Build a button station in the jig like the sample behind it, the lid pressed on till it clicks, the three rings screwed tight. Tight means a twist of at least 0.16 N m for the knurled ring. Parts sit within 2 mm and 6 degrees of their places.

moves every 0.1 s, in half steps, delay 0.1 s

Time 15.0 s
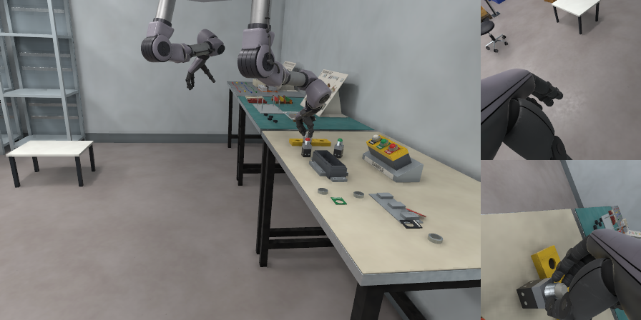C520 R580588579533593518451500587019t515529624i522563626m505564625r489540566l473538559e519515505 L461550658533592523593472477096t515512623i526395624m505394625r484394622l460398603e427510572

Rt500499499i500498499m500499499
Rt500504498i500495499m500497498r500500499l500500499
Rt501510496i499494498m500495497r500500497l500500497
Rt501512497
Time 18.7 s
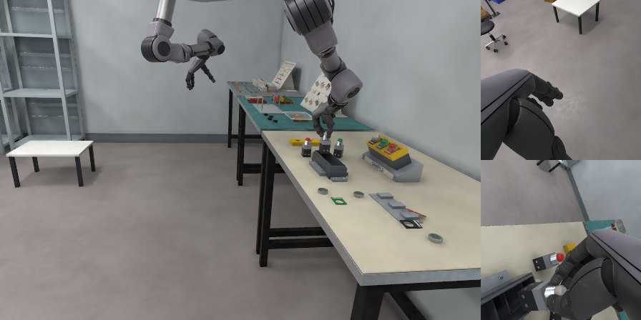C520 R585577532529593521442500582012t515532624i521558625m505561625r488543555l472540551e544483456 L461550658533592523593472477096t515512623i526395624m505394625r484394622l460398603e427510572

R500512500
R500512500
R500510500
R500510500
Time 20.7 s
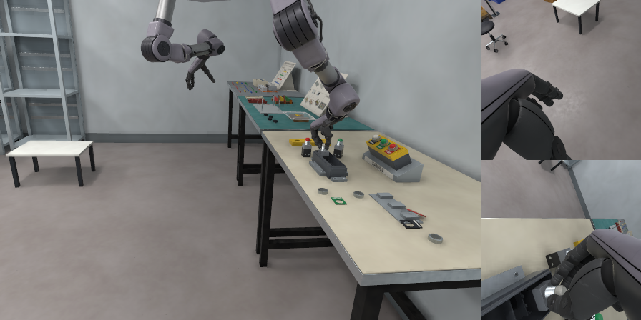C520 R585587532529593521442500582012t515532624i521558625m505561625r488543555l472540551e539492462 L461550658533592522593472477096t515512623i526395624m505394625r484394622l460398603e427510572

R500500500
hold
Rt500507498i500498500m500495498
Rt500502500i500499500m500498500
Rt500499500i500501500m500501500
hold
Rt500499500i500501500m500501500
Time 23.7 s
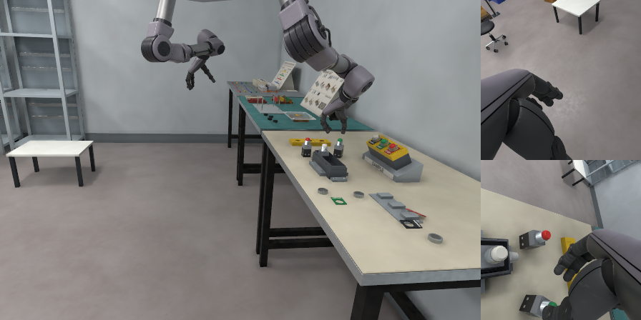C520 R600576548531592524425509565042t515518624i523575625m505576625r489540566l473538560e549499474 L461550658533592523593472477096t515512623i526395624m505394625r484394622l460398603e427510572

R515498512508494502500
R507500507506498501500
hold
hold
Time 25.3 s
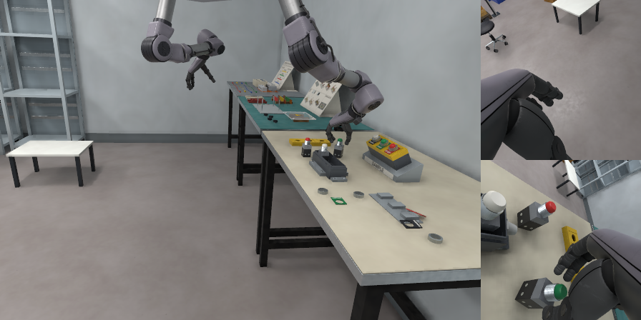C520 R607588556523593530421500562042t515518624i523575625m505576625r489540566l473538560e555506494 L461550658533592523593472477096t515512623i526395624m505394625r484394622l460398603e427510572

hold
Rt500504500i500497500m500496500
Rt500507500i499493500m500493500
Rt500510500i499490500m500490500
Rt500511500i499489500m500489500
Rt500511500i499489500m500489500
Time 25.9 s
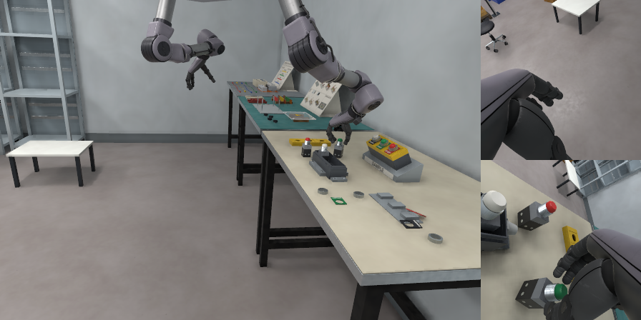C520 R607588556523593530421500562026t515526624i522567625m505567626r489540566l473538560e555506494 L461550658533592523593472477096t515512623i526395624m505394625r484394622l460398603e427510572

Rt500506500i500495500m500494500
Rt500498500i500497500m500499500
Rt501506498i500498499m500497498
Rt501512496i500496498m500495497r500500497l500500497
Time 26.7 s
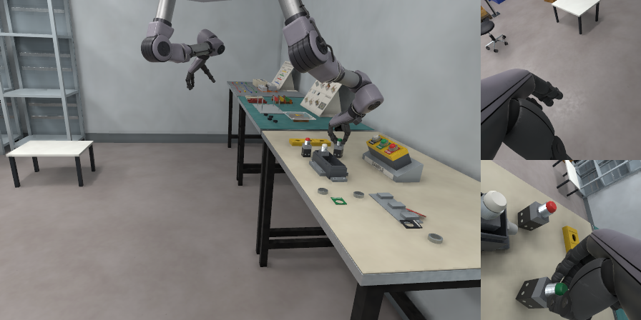C520 R607588556523593530421500562014t515532624i522561625m505561626r489540563l473538557e555506494 L461550658533592523593472477096t515512623i526395624m505394625r484394622l460398603e427510572

Rt501513496r500500497l500500498
hold
R500492500r500501497l500501498
R500478500
R496456490498496501500
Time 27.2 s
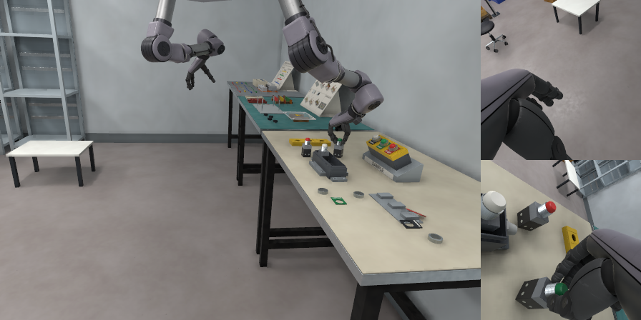C520 R607588556523593530421500562014t515532624i522561625m505561626r489540559l473538554e555506493 L461550658533592523593472477096t515512623i526395624m505394625r484394622l460398603e427510572

R491436478498488504500r500501498l500501498
R485426462498478504500
R478424450498470504500
R471434440498464504500
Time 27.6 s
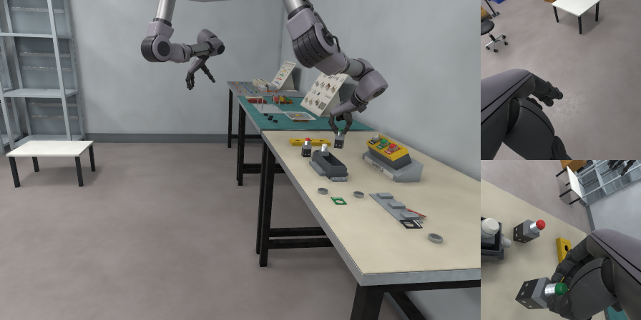C520 R605573550519593530415500552014t515532624i522561625m505561626r488542556l472539552e558498479 L461550658533592522593472477096t515512623i526395624m505394625r484394622l460398603e427510572

R469452432498462504500
R466470427498460504500
R464486424498460501500
R460500419501462502500
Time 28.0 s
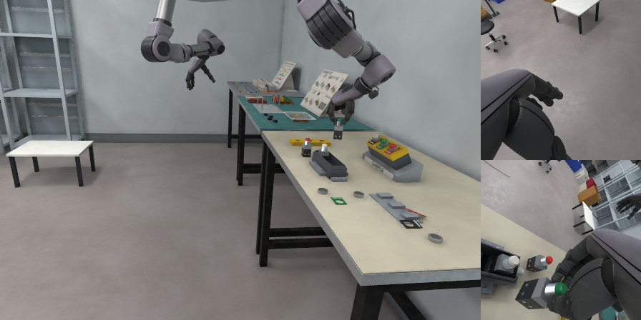C520 R597564536508594532404500527014t515532624i522561625m505561626r488542556l472539551e563485466 L461550658533592522593472477096t515512623i526395624m505394625r484394622l460398603e427510572

R461512416502464503500
R467528426500470504500
R478546450500478504500
R487552475500488504500
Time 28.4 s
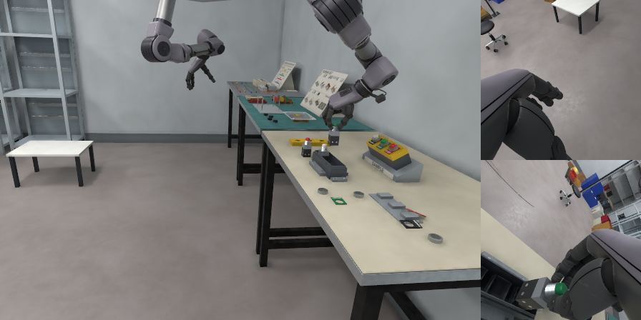C520 R590568519499594534400498503014t515532624i522561625m505561626r488542556l472539551e561483463 L461550658533592522593472477096t515512623i526395624m505394625r484394622l460398603e427510572

R493542493
R499526498
R500510500499498498500
R500502500
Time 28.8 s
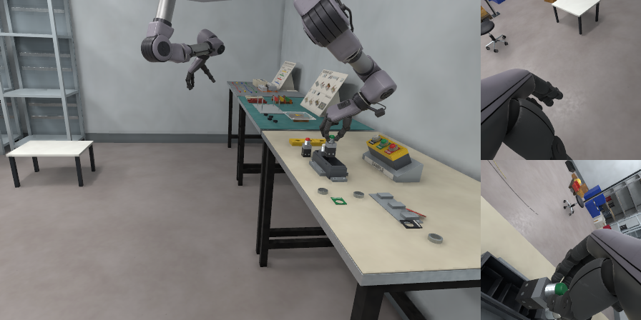C520 R588575518496594534400496499014t515532624i522561625m505561626r488542556l472539551e558488467 L461550658533592523593472477096t515512623i526395624m505394625r484394622l460398603e427510572

hold
hold
R502502499
R502508499503498501500
R502512499506496501500
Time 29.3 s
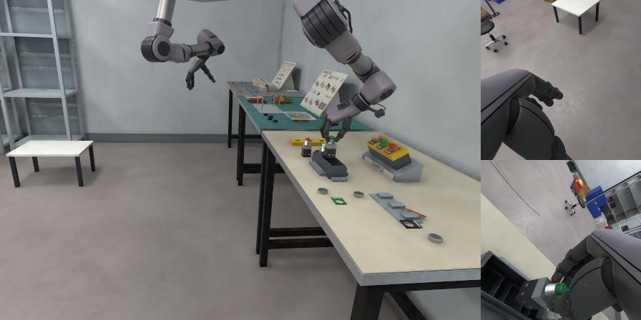C520 R588576517496594534400497498014t515532624i522561625m505561626r488542556l472539551e558489467 L461550658533592523593472477096t515512623i526395624m505394625r484394622l460398603e427510572

R500512500506496501500
R500510500
R501510502
R502512499
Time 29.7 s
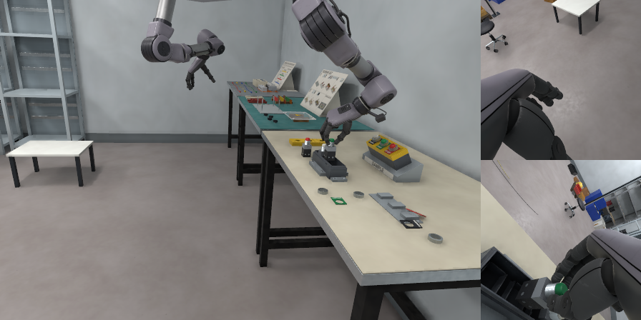C520 R588578517495593537400496496014t515532624i522561625m505561626r488542556l472539551e557491469 L461550658533592523593472477096t515512623i526395624m505394625r484394622l460398603e427510572

R500512500
R500512500
R500510500
R500510500
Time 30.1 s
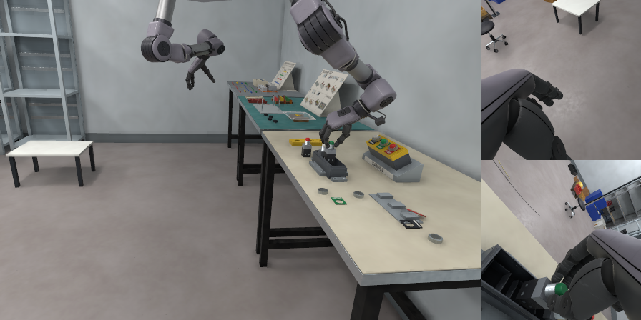C520 R588581517495593537400496496014t515532624i522561625m505561626r488542556l472539551e557493471 L461550658533592523593472477096t515512623i526395624m505394625r484394622l460398603e427510572

R500512500
R500512500
R500510500
R500510500
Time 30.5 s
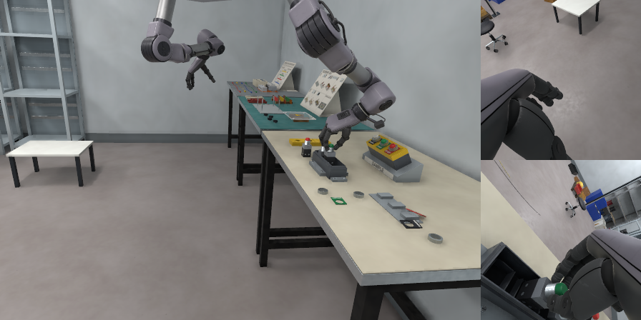C520 R589584518495593537400496496014t515532624i522561625m505561626r488542556l472539551e556495474 L461550658533592523593472477096t515512623i526395624m505394625r484394622l460398603e427510572

R500512500
R500512500
R500512500
R500510500
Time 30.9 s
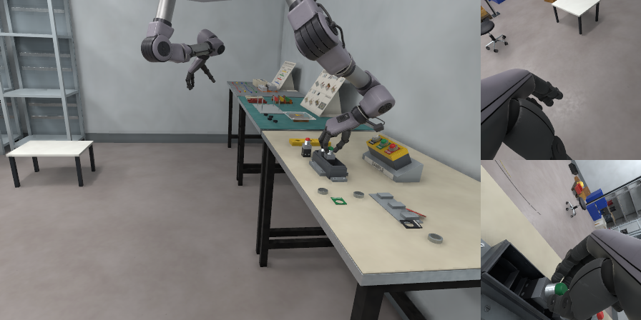C520 R589586517495593537400496496014t515532624i522561625m505561626r488542556l472539551e555497476 L461550658533592523593472477096t515512623i526395624m505394625r484394622l460398603e427510572

R500510500
R500508500
R500500500
hold
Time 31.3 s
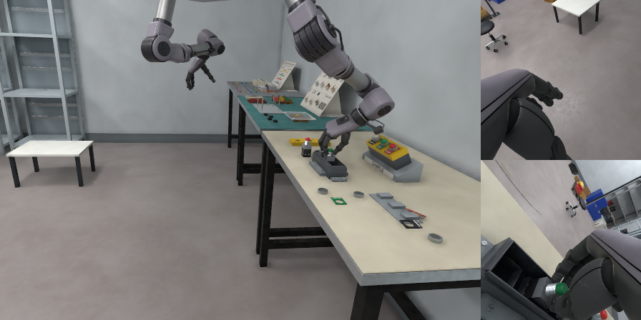C520 R589588518495593537400496496014t515532624i522561625m505561626r488542556l472539551e555498477 L461550658533592523593472477096t515512623i526395624m505394625r484394622l460398603e427510572

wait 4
Rt501512497r500501500l500501499
Rt500506498i500497499m500496498
Rt500500499i500501500m500500501r500499500l500499500
Rt500499500m500501500r500499500l500499501
Ri500501500m500501500
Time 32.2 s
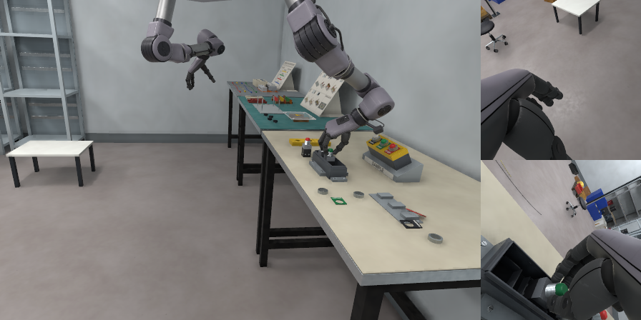C520 R589587518495593537400496496016t515531624i522562625m505562626r488542556l472539551e555498477 L461550658533592523593472477096t515512623i526395624m505394625r484394622l460398603e427510572

Rt500499500i500501500m500501499
Rt500499500i500502500m500502500
Rt500495500i501506500m500506500r500500501l500500501
Rt500492500i501509500m500509499r500499505l500499504
Rt500489500i501511500m500510499r500499507l500499505
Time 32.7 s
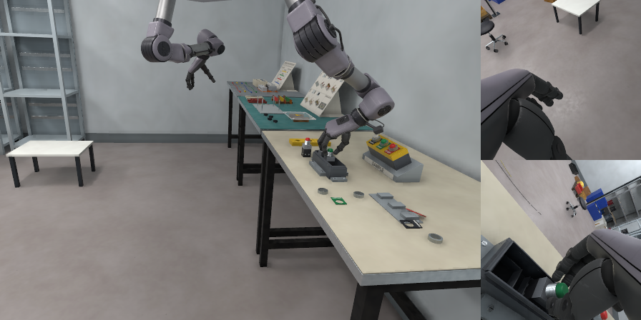C520 R589588518495593537400496496027t515526624i522568625m505568626r488541558l473539553e555498477 L461550658533592523593472477096t515512623i526395624m505394625r484394622l460398603e427510572

Rt500493500r500498506l500499505
Rr500500505l500499504
Rr500500503
hold
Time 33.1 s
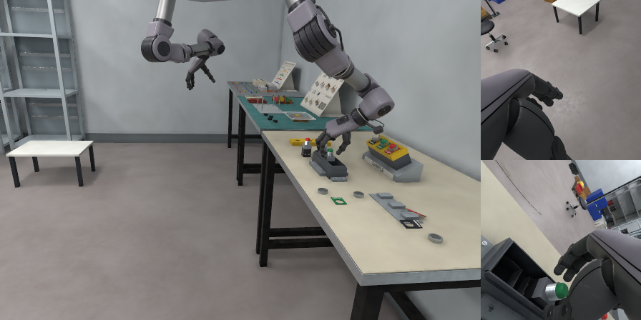C520 R589588518495593537400496496041t514519624i523575625m505575625r489540564l473538558e555498477 L461550658533592523593472477096t515512623i526395624m505394625r484394622l460398603e427510572

Rr500500501l500500501
R500492500
R500478500
R498470504495500496500
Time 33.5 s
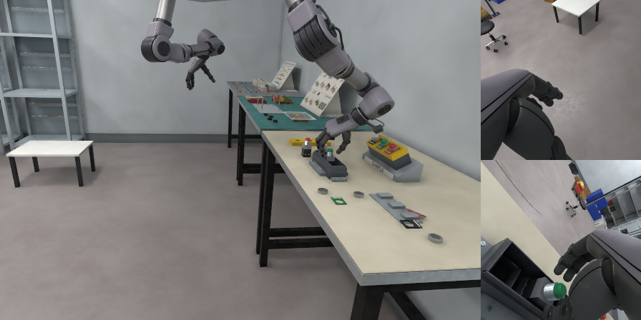C520 R588586518495593537400496496042t514519624i523575625m505575625r489540566l473537559e555498476 L461550658533592523593472477096t515512623i526395624m505394625r484394622l460398603e427510572

R494468509488502489500
R489474516482506483500
R489482516479508478500
R488486522478508476500
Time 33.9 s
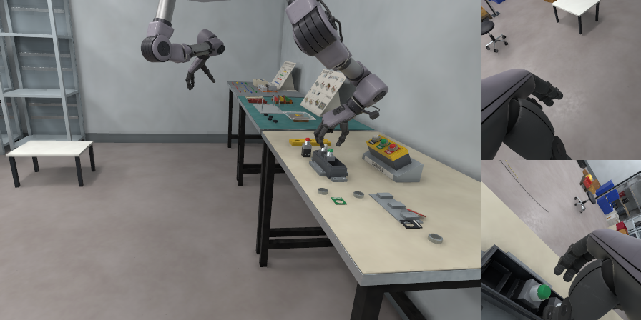C520 R587580520507596525400508499042t514519624i523575625m505575625r489540566l473537560e551494469 L461550658533592522593472477096t515512623i526395624m505394625r484394622l460398603e427510572

R484488524477508474500
R483488530480510475500
R480488536481512474500
R474488552492516479500
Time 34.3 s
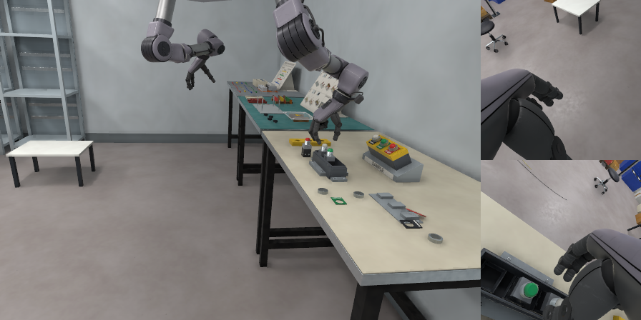C520 R585577524525596511403524503042t514519624i523575625m505575625r489540566l473537560e543498471 L461550658533592523593472477096t515512623i526395624m505394625r484394622l460398603e427510572

R464492570505520490500
R464494577514522500500
R465498576521520510500
R468500570520516513500
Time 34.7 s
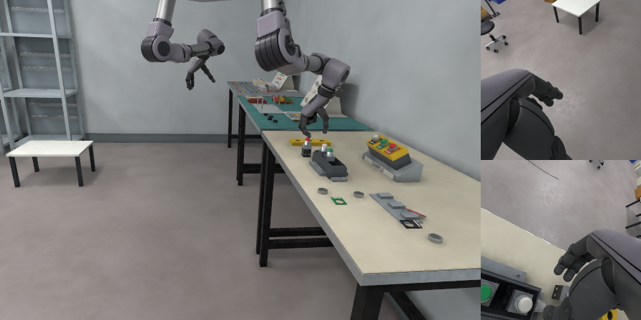C520 R577576541530595512406527521042t514519624i523575625m505575625r489540566l473537560e529507481 L461550658533592523593472477096t515512623i526395624m505394625r484394622l460398603e427510572

R472500560516512514500
R478500547508506509500
R487500532502504503500
R493500519
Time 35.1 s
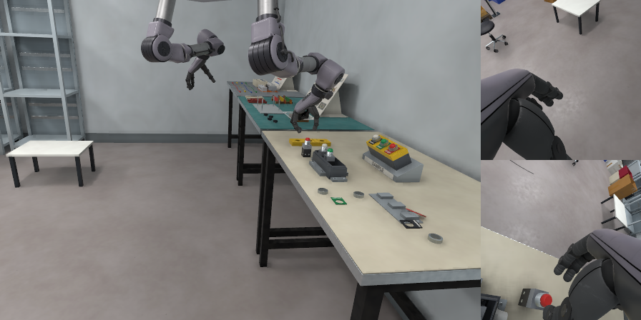C520 R572576551525595517406519528042t514519624i523575625m505575625r489540566l473537560e526510487 L461550658533592523593472477096t515512623i526395624m505394625r484394622l460398603e427510572

hold
hold
hold
hold
R503504501496500505500
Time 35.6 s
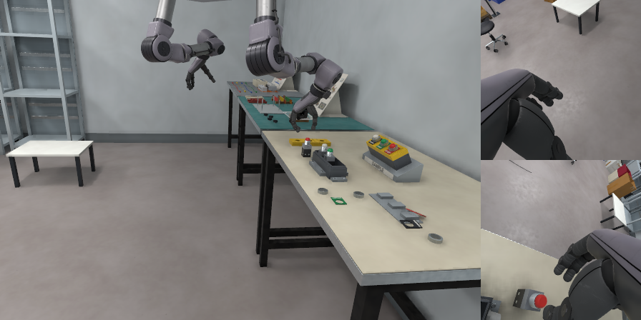C520 R572576553525595517406519529042t514519624i523575625m505575625r489540566l473537560e524511490 L461550658533592523593472477096t515512623i526395624m505394625r484394622l460398603e427510572

R508510505491500513500
R515516509488502519500
R516522511484502524500
R517526508482500523500
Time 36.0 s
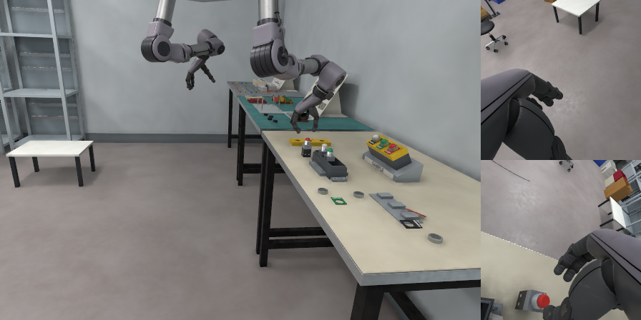C520 R573579553515598510405511528042t514519624i523575625m505575625r489540566l473537560e531513498 L461550658533592523593472477096t515512623i526395624m505394625r484394622l460398603e427510572

R514528510485500521500
R509532506489500516500
R506532501494500509500
R502528499
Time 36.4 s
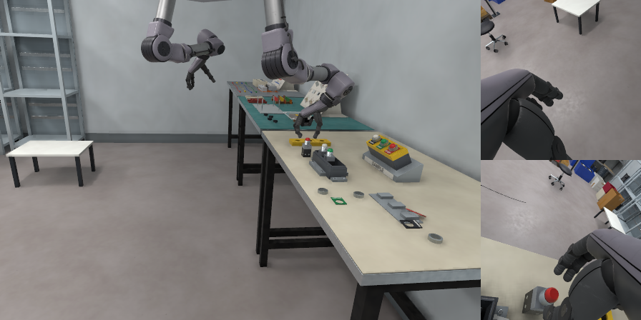C520 R575585555501600501404500527042t514519624i523575625m505575625r489540566l473537560e538515508 L461550658533592523593472477096t515512623i526395624m505394625r484394622l460398603e427510572

R500520500
R498512501
hold
hold
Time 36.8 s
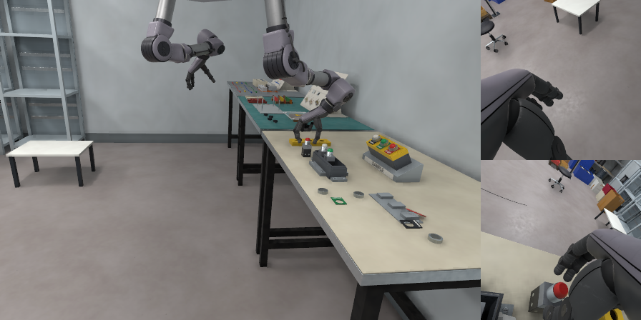C520 R575589555500600500404500528042t514519624i523575625m505575625r489540566l473537560e538515509 L461550658533592523593472477096t515512623i526395624m505394625r484394622l460398603e427510572

R502500499
Rt501501500i500498500m500499500
R503500501t501505500i500495500m500495500
Rt500508500i499492500m500492500
Rt500511500i499490500m500490500
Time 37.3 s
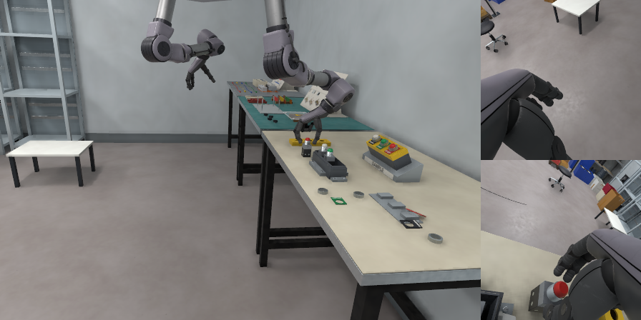C520 R576589555500600500404500528036t515521624i523572625m505572625r489540566l473537560e538515509 L461550658533592523593472477096t515512623i526395624m505394625r484394622l460398603e427510572

Rt500510500i499489500m500489500
Rt500510500m500490500
Rt500503500i499495500m500495500
Rt500500499i500498499m500500499
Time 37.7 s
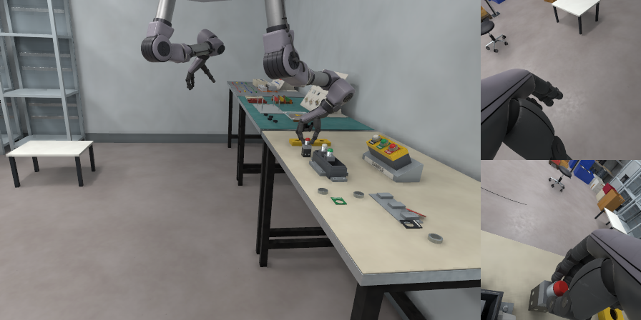C520 R576589555500600500404500528016t515530625i522562626m505561626r489540566l473537560e538515509 L461550658533592523593472477096t515512623i526395624m505394625r484394622l460398603e427510572

Rt501506497i500496498m500498498r500500499l500500499
R500498500t501512496i500494498m500495498r500500497l500500497
R501486502t502514496i499494498m500494498
R502472499i499493498r500500497
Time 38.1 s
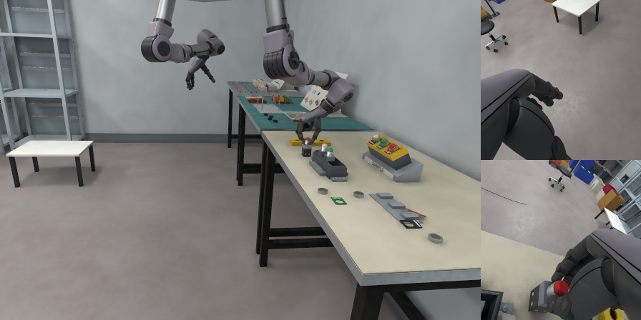C520 R576588555500600500404500528014t515531624i522561625m505561625r489540563l473538557e538515509 L461550658533592523593472477096t515512623i526395624m505394625r484394622l460398603e427510572

R503454486r500500497l500500498
R506436472t501512497l500500498
R513426454498498501500r500500497l500500498
R517424442r500501497l500500498
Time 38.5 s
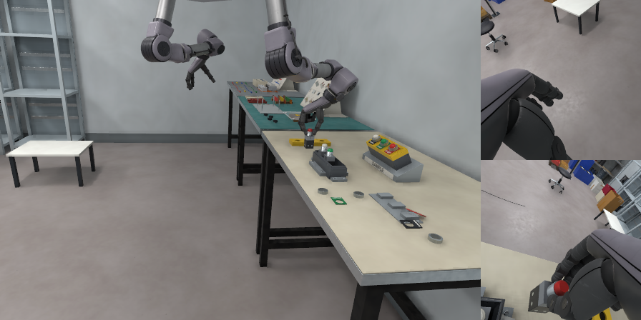C520 R577575550501600500404501527014t515532624i522561625m505561625r489540560l473538555e541512498 L461550658533592522593472477096t515512623i526395624m505394625r484394622l460398603e427510572

R521434428501498502500
R523446417m500494497r500501498l500501498
R525464408499498503500
R526480403499498503500r500501498l500501498
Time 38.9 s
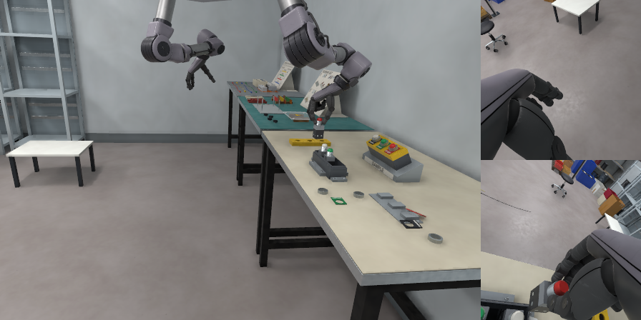C520 R581564535501600500403501526014t515532624i522561625m505561625r488541557l473538553e549502480 L461550658533592522593472477096t515512623i526395624m505394625r484394622l460398603e427510572

R527492400501498502500
R528502399501498502500
R526520410501498502500m500494498r500501500l500501499
R522538422
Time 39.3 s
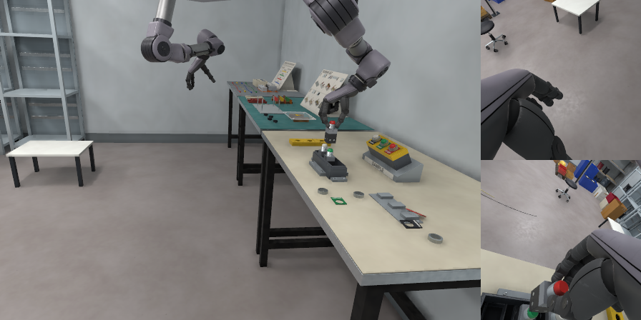C520 R587563514499600500403499524014t515532624i522561625m505561625r488542556l473539551e561481462 L461550658533592522593472477096t515512623i526395624m505394625r484394622l460398603e427510572

R515550448
R508554471
R502544492500498500500
R499528498
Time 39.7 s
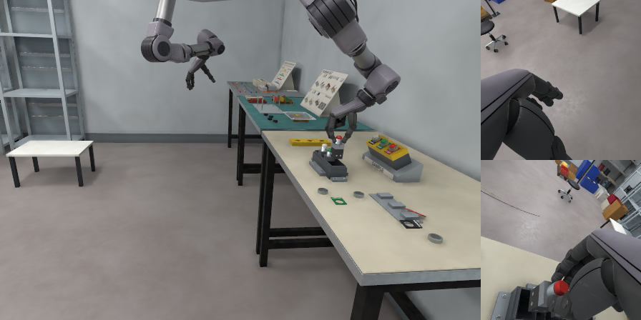C520 R590575504498600501403498524014t515532624i522561625m505561625r488543556l472540551e559485464 L461550658533592523593472477096t515512623i526395624m505394625r484394622l460398603e427510572

R500514500
hold
hold
hold
R500502500500502500500
